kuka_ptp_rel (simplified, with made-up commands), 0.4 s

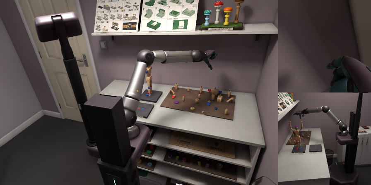R joints 11 44 -37 64 -89 -16 85, 730 -396 342, 39 -54 -75, 86 -8 51, 72, tips 15 -12 123, 15 105 124, 6 43 74, -10 40 66, -21 39 60. Torso joints 645. Base. Camera -616 -425 859, 78 38 -50, 38 -92 -10

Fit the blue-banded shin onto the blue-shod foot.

PTP_REL {A1 3.43, A2 -0.42, A3 13.60, A4 -4.09, A5 19.78, A6 26.31, A7 -24.62}
GRIP(71.6)
